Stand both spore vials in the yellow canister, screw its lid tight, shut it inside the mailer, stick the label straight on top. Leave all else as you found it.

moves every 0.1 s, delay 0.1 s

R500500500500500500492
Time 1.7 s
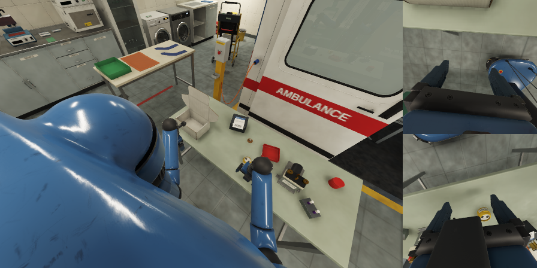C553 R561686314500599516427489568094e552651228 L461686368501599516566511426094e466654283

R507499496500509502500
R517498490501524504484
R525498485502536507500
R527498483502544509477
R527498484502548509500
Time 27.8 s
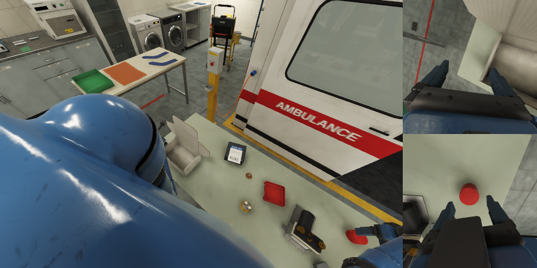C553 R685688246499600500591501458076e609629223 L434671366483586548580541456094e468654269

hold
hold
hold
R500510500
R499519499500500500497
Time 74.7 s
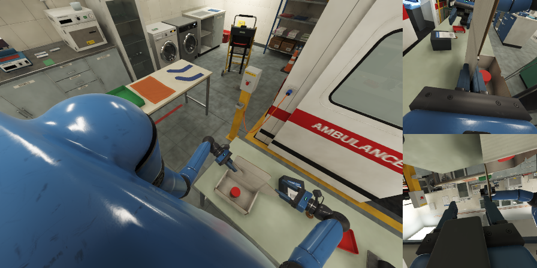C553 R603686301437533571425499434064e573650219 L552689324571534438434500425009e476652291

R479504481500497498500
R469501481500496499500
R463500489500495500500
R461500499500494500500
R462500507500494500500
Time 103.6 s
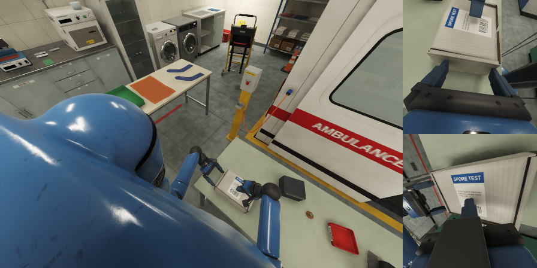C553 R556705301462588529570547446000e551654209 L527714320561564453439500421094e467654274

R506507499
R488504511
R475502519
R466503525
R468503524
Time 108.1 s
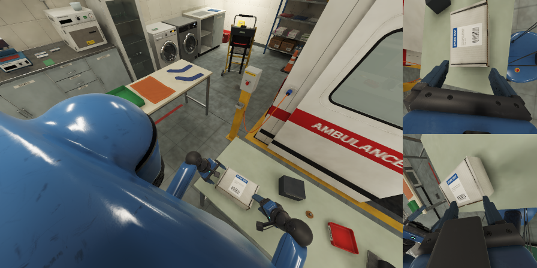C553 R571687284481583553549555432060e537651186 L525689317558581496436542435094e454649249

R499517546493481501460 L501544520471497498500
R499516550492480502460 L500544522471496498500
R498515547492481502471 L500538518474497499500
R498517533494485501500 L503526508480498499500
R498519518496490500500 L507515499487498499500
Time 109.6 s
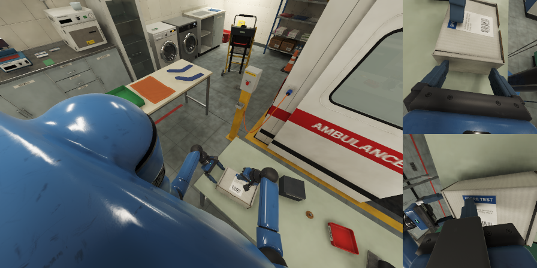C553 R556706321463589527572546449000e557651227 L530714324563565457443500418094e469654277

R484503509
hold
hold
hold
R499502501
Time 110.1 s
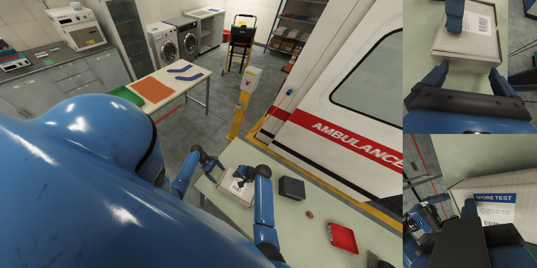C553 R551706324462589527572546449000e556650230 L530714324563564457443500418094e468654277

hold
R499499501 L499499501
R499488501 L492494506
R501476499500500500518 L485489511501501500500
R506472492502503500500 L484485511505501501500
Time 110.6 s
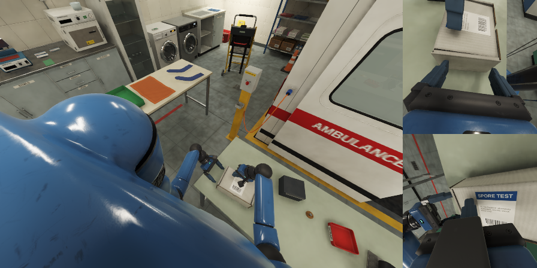C553 R551703324462588527572547449000e555650230 L527712326563564456442501418094e468654277

R511475483504506499540 L488481505511501501500
R519482468505510499540 L498474493521502502500
R527487456506512498540 L507466484528503502500
R530490451507513498538 L510462481531504502500
R531491452507514498500 L509463484530503502500
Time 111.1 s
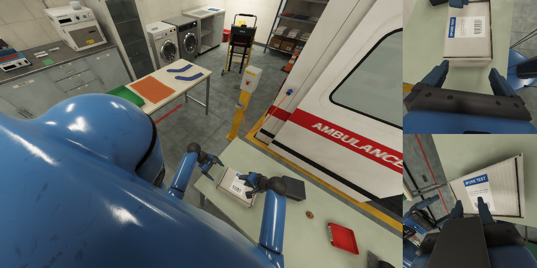C553 R561692308470586540564550442044e553654213 L526698324559578479439527426094e464654264

R529490456507513498500 L506470489522502501500
R526489461506511498500 L503479494513501500500
R519491471503508498500 L501490498506501500500
R513494481502505499500
R507497491
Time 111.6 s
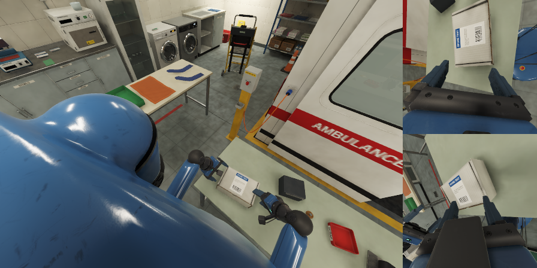C553 R574686287482582554554555436060e541653192 L528686319557582502436546439094e454650251

hold
R501500499
hold
hold
hold
hold
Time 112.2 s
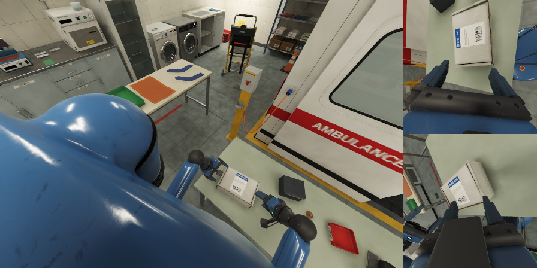C553 R575686286482582555553555435060e539653190 L528686319557582502436546439094e453650251

hold
hold
R500500500
L500499500
hold
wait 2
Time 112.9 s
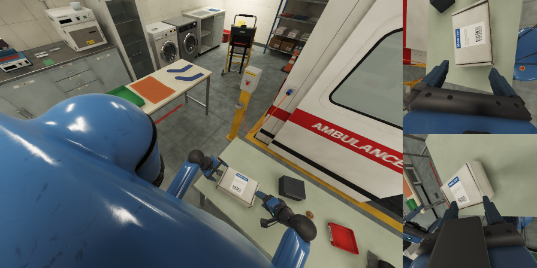C553 R575686286482582555553555435060e539653190 L528686319557582502436546439094e453650251

hold
hold
L500500500
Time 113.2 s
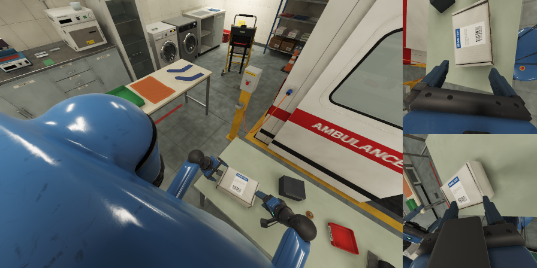C553 R575686286482582555553555435060e539653190 L528686319557582502436546439094e453650251

done
